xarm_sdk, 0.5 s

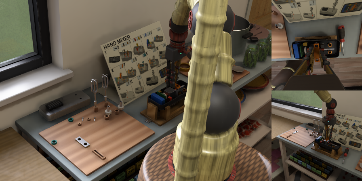R 499 -525 150, 0 0 -100, -7 -100 0, 19. Base. Camera -300 695 1038, 53 -64 -55, -75 -66 5
arm.set_servo_cartesian([499.2, -524.8, 150.5, 179.8, -0.1, -4.2])
arm.set_gripper_position(120)
base.move(0.0, 0.0, 0.0)

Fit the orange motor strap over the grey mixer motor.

arm.set_servo_cartesian([496.9, -523.9, 137.9, 179.8, -0.1, -4.2])
arm.set_gripper_position(60)
base.move(0.1, -0.1, 0.0)
